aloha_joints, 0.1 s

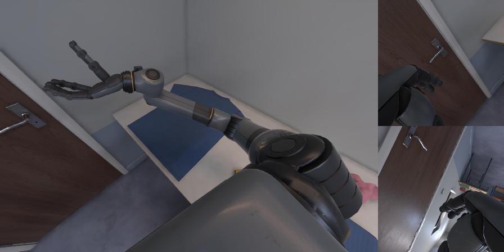R joints 36 34 -34 100 -46 29 -61, 564 64 1297, 30 60 74, -2 78 -63, 96, tips 17 -13 122, 29 106 123, 6 107 125, -18 107 121. L joints -23 64 55 136 81 -93 19, 383 450 1189, 0 0 -100, -100 0 0, 96, tips 17 13 122, 29 -106 123, 6 -107 125, -18 -107 121. Torso joints 716. Base. Head -31 52. Camera 114 -39 1464, 53 -32 -78, -52 -85 0
[-0.407, 1.109, 0.964, 2.374, 1.411, -1.623, 0.327, 1.00, 0.017, 0.013, 0.122, 0.029, -0.106, 0.123, 0.006, -0.107, 0.125, -0.018, -0.107, 0.121, 0.636, 0.592, -0.592, 1.753, -0.799, 0.508, -1.072, 1.00, 0.017, -0.013, 0.122, 0.029, 0.106, 0.123, 0.006, 0.107, 0.125, -0.018, 0.107, 0.121, 0.716, 0.000, 0.000, 0.000, -0.548, 0.901]

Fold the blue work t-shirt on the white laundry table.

[-0.406, 1.111, 0.966, 2.373, 1.413, -1.625, 0.328, 1.00, 0.017, 0.013, 0.122, 0.029, -0.106, 0.123, 0.006, -0.107, 0.125, -0.018, -0.107, 0.121, 0.591, 0.571, -0.544, 1.769, -0.509, 0.335, -0.790, 1.00, 0.017, -0.013, 0.122, 0.029, 0.106, 0.124, 0.006, 0.107, 0.125, -0.018, 0.107, 0.121, 0.715, 0.000, 0.000, 0.000, -0.548, 0.901]
